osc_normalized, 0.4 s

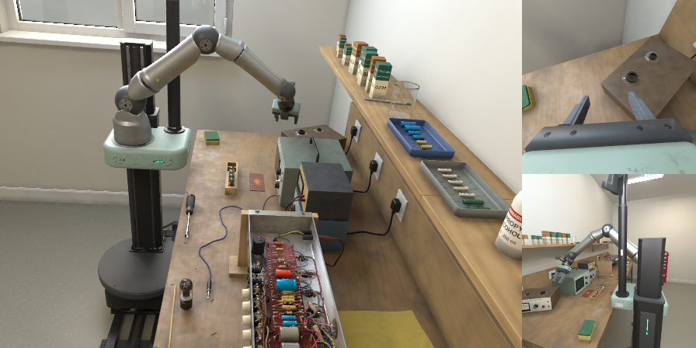R -109 628 196, -61 16 -77, 25 97 0, 72. Base. Camera 1646 372 906, -87 8 -49, 5 100 8

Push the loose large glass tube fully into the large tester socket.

[0.345, -0.518, 0.118, 0.001, -0.016, 0.702, -0.31, 0.000, 0.000, 0.000]
